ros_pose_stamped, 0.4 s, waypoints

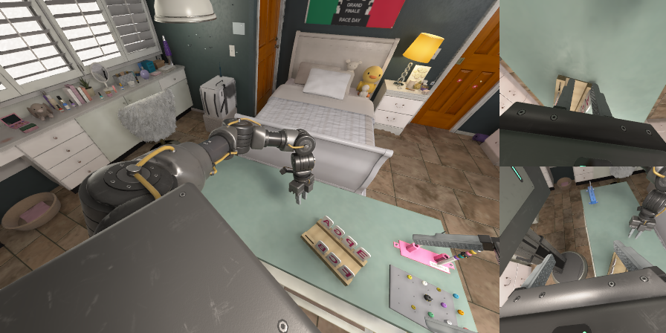R 349 -83 486, -27 72 -64, 91 41 8, 110. L 561 220 138, 0 -24 -97, 100 -3 0, 30. Base. Camera 104 59 796, 46 51 -72, 74 -67 0
right_pose: {position: {x: 0.3494, y: -0.0832, z: 0.4861}, orientation: {x: -0.479, y: -0.770, z: -0.258, w: 0.334}}
right_gripper: {position: 0.1100}
left_pose: {position: {x: 0.5615, y: 0.2199, z: 0.1378}, orientation: {x: 0.713, y: 0.690, z: -0.087, w: 0.086}}
left_gripper: {position: 0.0302}
base: {forward: 0.0000, left: 0.0000, turn_left: 0.000}

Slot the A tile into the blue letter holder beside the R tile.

right_pose: {position: {x: 0.3493, y: -0.0833, z: 0.4862}, orientation: {x: -0.479, y: -0.770, z: -0.258, w: 0.334}}
left_pose: {position: {x: 0.6018, y: 0.0847, z: 0.1225}, orientation: {x: 0.733, y: 0.658, z: -0.126, w: 0.117}}
